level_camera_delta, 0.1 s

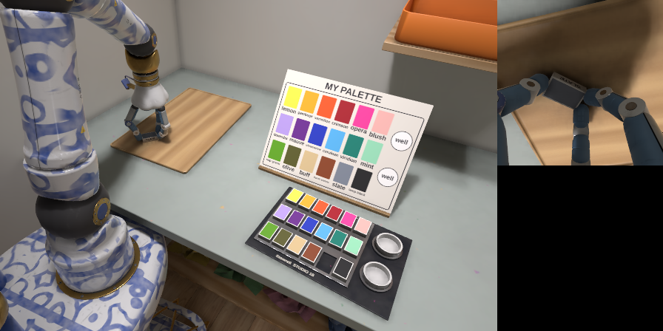R -233 517 748, 0 100 0, 92 -1 39, 30, tips 0 -45 147, 10 7 147, -10 7 147. Base. Camera 540, 2 64 77, 100 -4 0

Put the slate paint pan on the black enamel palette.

R500500500500500500485t500507499i500496499m499497499
